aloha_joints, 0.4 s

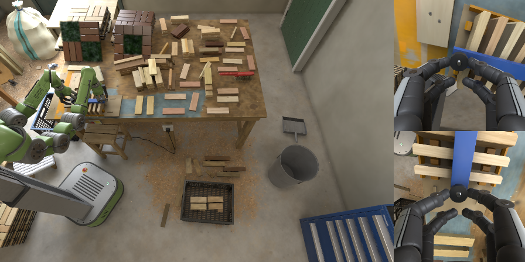R joints -21 34 21 52 129 136 112, 602 2 854, 0 0 -100, 79 62 0, 24, tips 18 -21 146, 18 19 147, -18 11 144, -18 -11 144. L joints -2 -26 86 46 130 135 -96, 476 181 854, 0 -1 -100, 68 -74 1, 24, tips 18 19 147, 18 -21 147, -18 -14 145, -18 13 145. Torso joints 672. Base. Camera 127 -972 2091, 40 20 -89, 47 -88 2
[-0.038, -0.450, 1.500, 0.809, 2.267, 2.361, -1.672, 0.19, 0.018, 0.019, 0.147, 0.018, -0.021, 0.147, -0.018, -0.014, 0.145, -0.018, 0.013, 0.145, -0.365, 0.600, 0.366, 0.901, 2.254, 2.370, 1.954, 0.19, 0.018, -0.021, 0.146, 0.018, 0.019, 0.147, -0.018, 0.011, 0.144, -0.018, -0.011, 0.144, 0.672, 0.000, 0.000, 0.000]

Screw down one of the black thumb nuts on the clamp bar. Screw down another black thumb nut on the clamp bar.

[-0.003, -0.489, 1.533, 0.818, 2.266, 2.361, -2.516, 0.08, 0.019, 0.019, 0.147, 0.018, -0.020, 0.147, -0.018, -0.014, 0.145, -0.018, 0.013, 0.145, -0.368, 0.543, 0.382, 0.987, 2.189, 2.456, 2.711, 0.08, 0.018, -0.020, 0.146, 0.018, 0.018, 0.146, -0.018, 0.011, 0.144, -0.018, -0.011, 0.144, 0.669, 0.000, 0.000, 0.000]
